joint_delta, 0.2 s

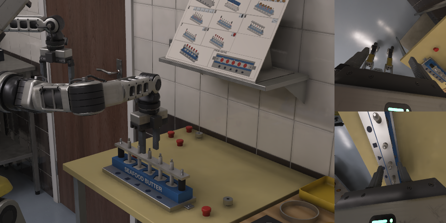R joints 64 119 -69 116 -80 83 -66, 223 -520 131, 0 0 -100, 90 -43 0, 40. L joints 118 5 -96 82 -62 91 -104, 401 -48 248, 0 0 -100, 0 -100 0, 110. Torso joints 434. Base. Camera -1106 -1205 757, 86 40 -32, 43 -90 0

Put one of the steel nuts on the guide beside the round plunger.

R500484538477530531541500 L500499500499500500499500
